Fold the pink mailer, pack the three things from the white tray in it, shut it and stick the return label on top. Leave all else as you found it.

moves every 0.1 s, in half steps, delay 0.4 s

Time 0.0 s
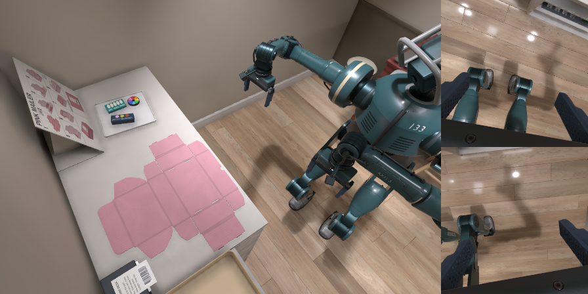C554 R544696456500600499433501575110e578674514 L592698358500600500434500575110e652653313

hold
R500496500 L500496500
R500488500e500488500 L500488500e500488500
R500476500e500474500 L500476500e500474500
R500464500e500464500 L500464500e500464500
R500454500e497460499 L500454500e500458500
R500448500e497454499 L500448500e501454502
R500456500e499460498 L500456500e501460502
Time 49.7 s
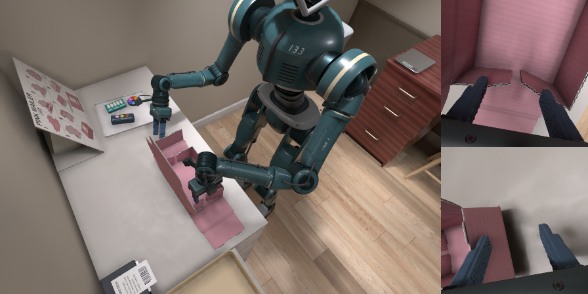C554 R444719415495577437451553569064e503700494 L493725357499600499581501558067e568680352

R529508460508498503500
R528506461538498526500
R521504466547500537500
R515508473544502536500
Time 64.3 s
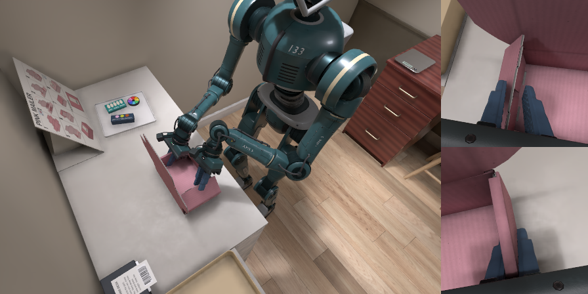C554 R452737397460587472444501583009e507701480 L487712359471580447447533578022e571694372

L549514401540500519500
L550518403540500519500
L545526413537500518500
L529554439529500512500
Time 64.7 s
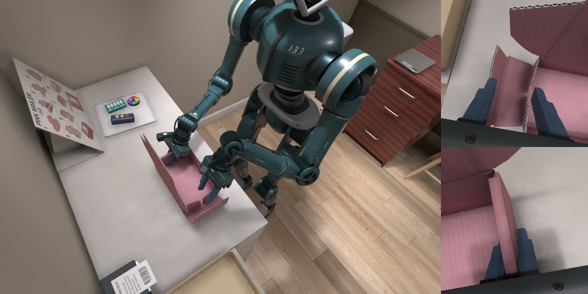C554 R452737397460587472444501583009e507701480 L494706346464588468444507583051e577694367

L513576467518500508500
L503556486510500503500
hold
hold
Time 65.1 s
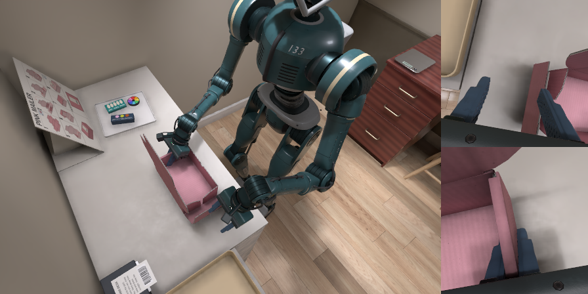C554 R452737397460587472444501583009e507701480 L504710326453588494446477581062e589693361

hold
L500502500
hold
L500502500
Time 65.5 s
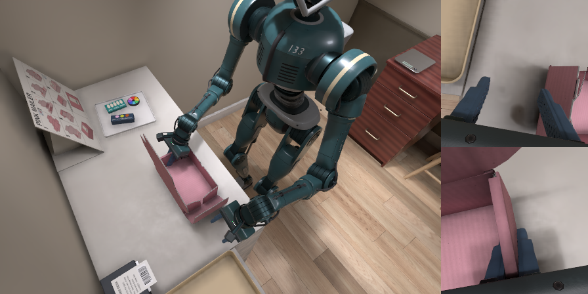C554 R452737397460587472444501583009e507701480 L505719323451587499446470579062e591694362

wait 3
L478506530518500512505
L457510560536500526500
L447512573545500532500
L447510573544502530500
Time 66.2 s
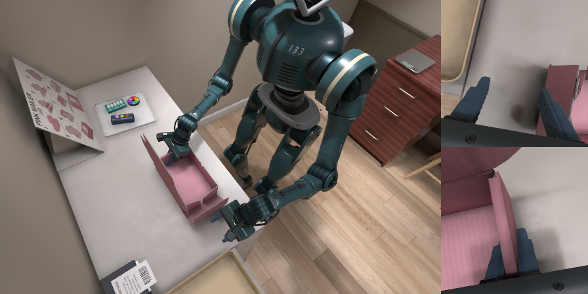C554 R452737397460587472444501583009e507701480 L505720323451587499446471579062e592694362

L450514569540504525500
L453516566536504520500
L458512557533504519500
L466508546527502515500
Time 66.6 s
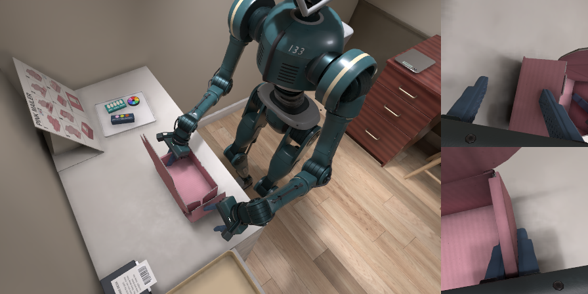C554 R452737397460587472444501583009e507701480 L497721336437575520454443568067e589697368

L471506540496500495500
L474506538462500474500
L477506533450500466500
L480510525451498470500
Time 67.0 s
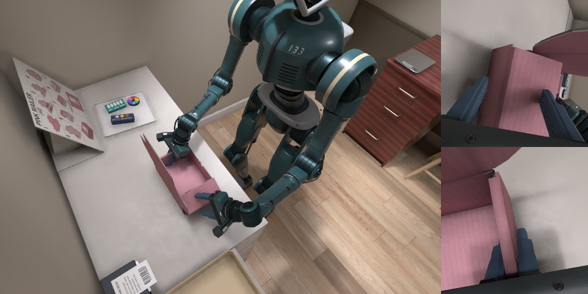C554 R452737397460587472444501583009e507701480 L488724349428556540466421550067e584699375

L486514514452496472500
L496516506452498472495
L499518498460500475500
L500522496468500478491
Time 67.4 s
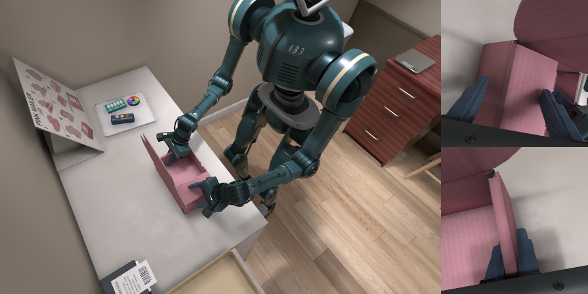C554 R452737397460587472444501583009e507701480 L483725357438575523455442567067e581699378

L502526495464500474500
L504526494461500472490
L503526492473498485500
L504528490489498500490
